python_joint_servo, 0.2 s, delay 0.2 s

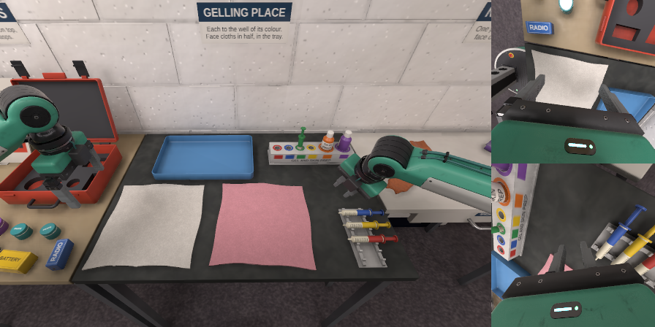R joints 67 63 -77 119 63 -73 -71, 561 -291 868, 35 8 -93, -73 -60 -33, 30. L joints 54 67 -42 115 84 -108 -48, 495 393 966, 0 -1 -100, 100 1 0, 110. Torso joints 591. Base. Head 0 44. Camera 136 0 1386, 72 0 -70, 0 -100 0
right.servo_j([1.174, 1.102, -1.342, 2.070, 1.104, -1.268, -1.240])
right.gripper.move(0.030)
left.servo_j([0.942, 1.171, -0.739, 2.013, 1.460, -1.879, -0.833])
left.gripper.move(0.110)
torso.move(0.591)
base.move(0.000, 0.000, 0.000)
head.move(0.001, 0.770)

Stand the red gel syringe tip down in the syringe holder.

right.servo_j([1.151, 1.222, -1.320, 2.088, 1.353, -1.227, -1.159])
head.move(0.002, 0.769)
